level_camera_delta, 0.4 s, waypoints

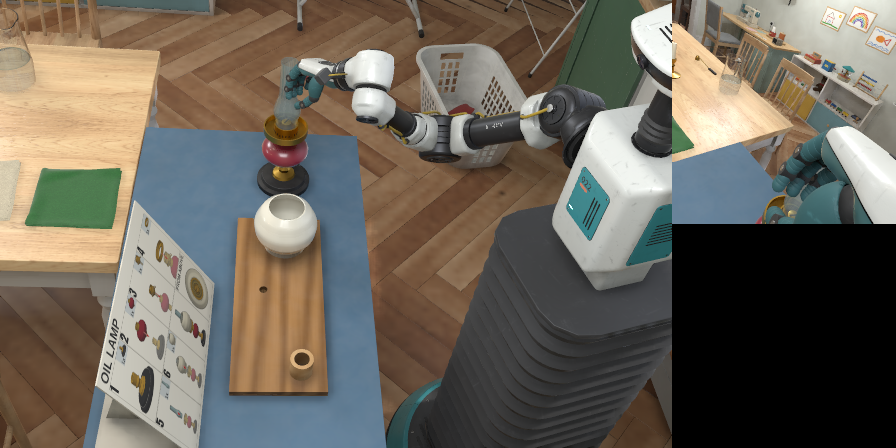R 7 983 1267, -39 92 4, -54 -26 80, 15, tips 16 36 122, 21 64 124, 4 69 124, -12 70 122, -28 72 109. Base. Camera 2121, 7 73 68, 100 -9 0

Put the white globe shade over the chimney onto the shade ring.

R539643461503517549514t499489502i500506502m500501501r500500500l500500500 B500500500
